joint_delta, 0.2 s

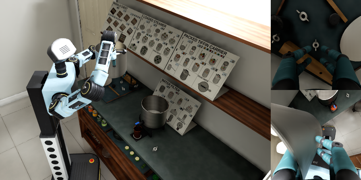R joints 130 19 -72 76 -51 108 -14, 365 -7 613, 1 29 -96, 0 -96 -29, 0, tips 19 -7 130, 19 6 130, -19 7 130, -19 -6 130. L joints 81 69 -110 49 -73 67 142, 444 620 98, 0 0 -100, -97 26 0, 23, tips 19 20 131, 19 -19 131, -19 -20 131, -19 19 131. Torso joints 812. Base. Camera 398 -1142 1317, 9 78 -62, 100 -7 5

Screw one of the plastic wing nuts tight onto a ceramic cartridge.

R496512508508504486502500t500524485i500461467m500460462r500540465 L479488501484513485492496t500497499i500505499m500505499r500495499 B500500500
